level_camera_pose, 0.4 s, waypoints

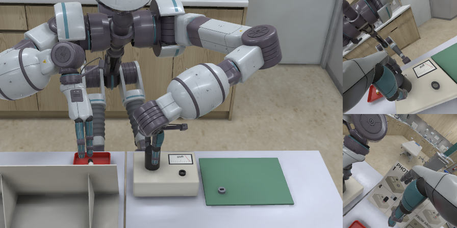R -223 949 1197, 0 100 0, 25 0 -97, 119, tips 21 -14 152, 30 130 154, 6 130 155. L -10 1068 1282, 1 100 0, 11 0 -99, 58, tips 22 -18 153, 30 -97 155, 6 -97 155. Camera 1935, 3 58 82, 100 -5 0
R444737549500600500525500403119t500500500i500500500m500500500 L497767571501600500511500401058t500500500i500500500m500500500

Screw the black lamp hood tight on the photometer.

L497767571500600500583500444058t499499500
